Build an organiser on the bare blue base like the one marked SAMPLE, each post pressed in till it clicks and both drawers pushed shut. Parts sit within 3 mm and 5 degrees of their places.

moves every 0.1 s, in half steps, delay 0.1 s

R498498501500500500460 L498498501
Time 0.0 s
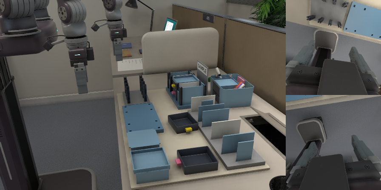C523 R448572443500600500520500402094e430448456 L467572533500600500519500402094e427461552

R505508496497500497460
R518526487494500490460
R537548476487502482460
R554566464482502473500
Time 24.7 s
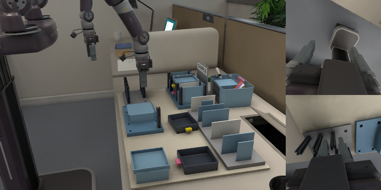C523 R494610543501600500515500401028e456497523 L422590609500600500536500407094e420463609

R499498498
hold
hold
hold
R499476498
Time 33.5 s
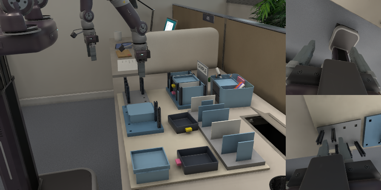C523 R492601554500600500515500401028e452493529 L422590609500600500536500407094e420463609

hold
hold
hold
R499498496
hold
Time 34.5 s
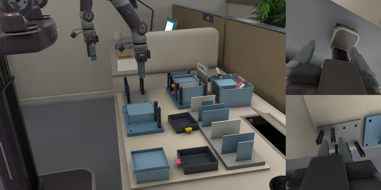C523 R492602554501600500515500401028e452494528 L422590609500600500536500407094e420463609

R499534498
R499520498
hold
hold
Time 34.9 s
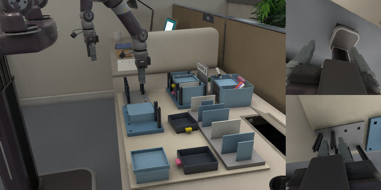C523 R492610554500600500515500401028e453500529 L422590609500600500536500407094e420463609

R497498497500500500472
hold
hold
hold
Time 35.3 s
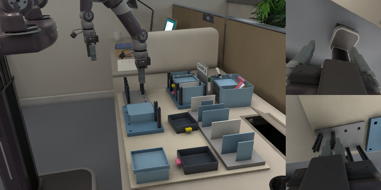C523 R492610554500600500515500401013e453500529 L422590609500600500536500407094e420463609

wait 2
R499480498
R499462493
R503460473
R508468448
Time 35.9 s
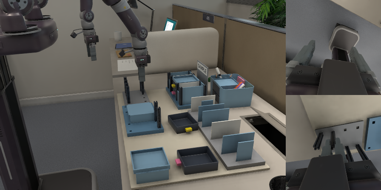C523 R492606554501600500515500401013e453496528 L422590609500600500536500407094e420463609

R514478424
R518488408
R520492401
R522490399
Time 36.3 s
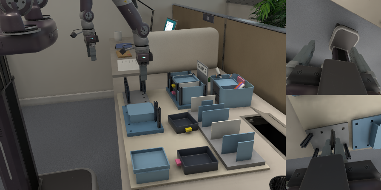C523 R495602539500600501515500401013e456489520 L422590609500600500536500407094e420463609

R519492399
R520492401
R518496411
R516500423
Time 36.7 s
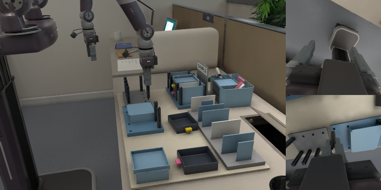C523 R500600518500600501515501401013e460486507 L422590609500600500536500407094e420463609

R509516452
R503530479
R500524494500498500500
hold
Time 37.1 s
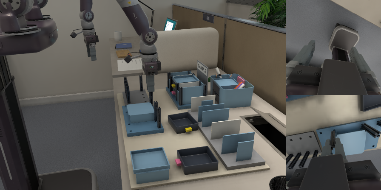C523 R502604507500600500515500401013e462489500 L422590609500600500536500407094e420463609

hold
hold
hold
hold
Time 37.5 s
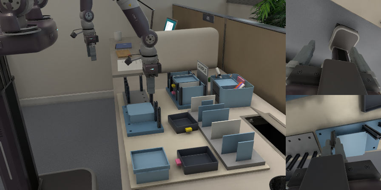C523 R502605507500600500516500401013e462490500 L422590609500600500536500407094e420463609

hold
R497498500
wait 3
R497498497
R496500493
R498502494
R497506497
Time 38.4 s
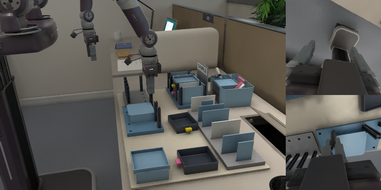C523 R502605506500600500516500401013e462490499 L422590609500600500536500407094e420463609

R497508500
R497508500
hold
hold
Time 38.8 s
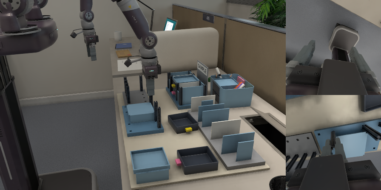C523 R502606506500600500516500401013e463492499 L422590609500600500536500407094e420463609

hold
R497506500
R497514500
R497516500
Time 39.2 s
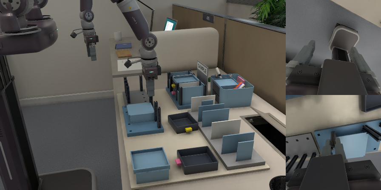C523 R502608506501600500516500401013e463492499 L422590609500600500536500407094e420463609

R497514500
R497522500
R499526498
R499528498
